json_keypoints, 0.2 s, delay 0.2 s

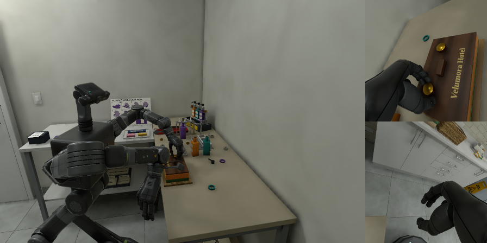R 409 -251 137, 0 0 -100, -18 -98 0, 32, tips 15 24 124, 24 70 126, 7 70 125, -10 40 66, -21 39 59. L 406 300 92, -1 0 -100, -87 49 1, 32, tips 15 -23 124, 23 -70 126, 6 -70 125, -10 -40 65, -21 -40 59. Base. Camera 602 -853 719, -12 94 -32, 99 13 0
{"right": {"points": [408.8, -250.5, 257.0, 413.5, -225.5, 136.9, 404.3, -276.3, 137.1], "thumb": [15.1, 23.7, 124.1], "index": [23.6, 70.2, 125.7], "middle": [6.6, 70.2, 125.4], "ring": [-9.9, 40.5, 66.1], "little": [-21.4, 38.9, 59.4]}, "left": {"points": [406.8, 300.5, 212.4, 383.2, 313.3, 92.6, 428.5, 287.6, 92.3], "thumb": [14.6, -23.0, 124.4], "index": [23.4, -69.9, 125.5], "middle": [5.9, -70.3, 125.3], "ring": [-9.8, -40.4, 65.5], "little": [-21.3, -39.7, 58.8]}, "base": [0.0, 0.0, 0.000]}

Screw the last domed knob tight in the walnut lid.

{"right": {"points": [409.0, -250.4, 256.9, 413.7, -225.3, 136.8, 404.5, -276.3, 137.0], "thumb": [15.1, 22.8, 124.8], "index": [23.6, 70.1, 125.6], "middle": [6.6, 69.8, 124.7], "ring": [-9.9, 40.5, 66.2], "little": [-20.9, 38.9, 58.9]}, "left": {"points": [407.9, 301.1, 210.3, 382.0, 295.0, 90.4, 432.3, 306.5, 90.1], "thumb": [14.5, -23.2, 124.4], "index": [23.3, -70.0, 125.5], "middle": [5.9, -70.2, 125.3], "ring": [-9.8, -40.5, 66.0], "little": [-21.5, -38.7, 59.5]}}
